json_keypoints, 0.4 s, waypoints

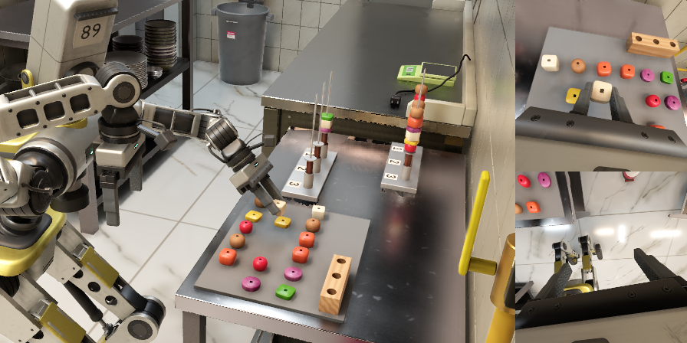R 279 -292 276, 0 0 -100, 0 -100 0, 110. L 516 61 91, 68 -20 -70, -28 -96 0, 30. Base. Camera 603 -1158 812, -10 88 -46, 99 14 5
{"right": {"points": [279.0, -291.9, 396.4, 279.0, -226.9, 276.4, 279.0, -356.9, 276.3]}, "left": {"points": [434.6, 84.9, 176.0, 509.3, 37.1, 91.4, 523.5, 85.5, 91.5]}, "base": [0.0, 0.0, 0.000]}

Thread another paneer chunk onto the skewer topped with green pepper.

{"right": {"points": [279.2, -291.6, 396.4, 279.2, -226.6, 276.4, 279.2, -356.6, 276.4]}, "left": {"points": [427.7, 168.6, 233.3, 502.5, 121.8, 148.5, 516.1, 168.1, 148.7]}}
